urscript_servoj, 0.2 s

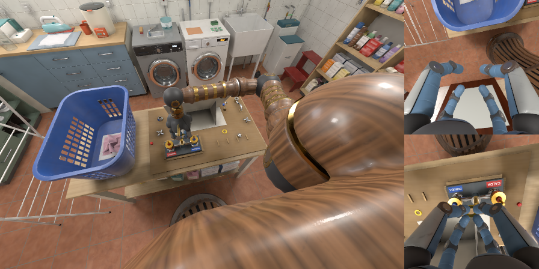R joints 47 72 -99 126 71 -94 58, 510 -123 990, -1 -1 -100, 93 38 -1, 16, tips 0 -19 178, 18 0 179, 0 17 178, -20 0 179. L joints 102 100 -66 132 114 -100 144, 386 480 1306, 0 0 -100, 34 -94 0, 60, tips 0 40 178, 40 0 178, 0 -40 179, -40 0 178. Torso joints 427. Base. Head -28 58. Camera 96 -29 1657, 46 -25 -85, -47 -88 0
servoj([0.8237, 1.2525, -1.7215, 2.2048, 1.2327, -1.6459, 1.0056]) # right
rq_move(234) # right
set_thumb([0.000, -0.019, 0.178]) # right
set_index([0.018, 0.000, 0.179]) # right
set_middle([0.000, 0.017, 0.178]) # right
set_ring([-0.020, 0.000, 0.179]) # right
servoj([1.7764, 1.7477, -1.1521, 2.3057, 1.9882, -1.7477, 2.5213]) # left
rq_move(177) # left
set_thumb([0.000, 0.040, 0.178]) # left
set_index([0.040, 0.000, 0.178]) # left
set_middle([0.000, -0.040, 0.179]) # left
set_ring([-0.040, 0.000, 0.178]) # left
set_torso([0.427])
set_base([0.000, 0.000, 0.0000])
set_head([-0.4889, 1.0164])

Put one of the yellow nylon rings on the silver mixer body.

servoj([0.7994, 1.2381, -1.7259, 2.1753, 1.2115, -1.6340, 1.0019]) # right
rq_move(253) # right
set_thumb([0.000, -0.015, 0.176]) # right
set_index([0.011, 0.000, 0.175]) # right
set_middle([0.000, 0.011, 0.175]) # right
set_ring([-0.013, 0.000, 0.175]) # right
servoj([1.7769, 1.7476, -1.1513, 2.3067, 1.9891, -1.7471, 2.5221]) # left
set_index([0.040, 0.000, 0.179]) # left
set_middle([0.000, -0.040, 0.178]) # left
set_ring([-0.040, 0.000, 0.179]) # left
set_base([0.000, 0.000, 0.0001])
